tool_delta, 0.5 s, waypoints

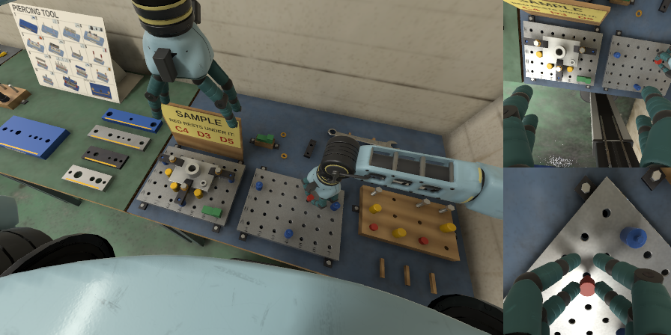R 194 574 228, 6 100 3, 45 0 -89, 12, tips 19 -14 131, 19 14 131, -19 16 132, -19 -15 131. L -95 259 261, 0 100 0, 99 0 -15, 112, tips 19 66 131, 19 -66 131, -19 -66 131, -19 66 131. Base. Camera 634, 0 87 49, 100 0 0

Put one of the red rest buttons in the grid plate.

R498499511499502500501t500499500i500500500m500485494r500513495 L500500500 B500500500
